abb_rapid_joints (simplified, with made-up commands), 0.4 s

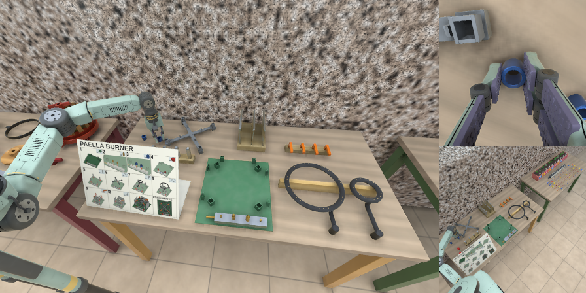R joints -15 101 99 72 76 85 95, 807 -222 26, 0 0 -100, -48 88 0, 23. Torso joints 612. Base. Camera 53 -704 785, 68 12 -72, 14 -99 -3
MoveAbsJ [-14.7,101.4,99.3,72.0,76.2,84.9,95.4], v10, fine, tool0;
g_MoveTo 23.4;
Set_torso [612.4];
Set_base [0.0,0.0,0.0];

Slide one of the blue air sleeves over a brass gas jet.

MoveAbsJ [-12.0,106.8,97.5,70.3,71.6,88.8,88.6], v200, fine, tool0;
g_MoveTo 0.0;
Set_base [0.0,0.1,0.0];
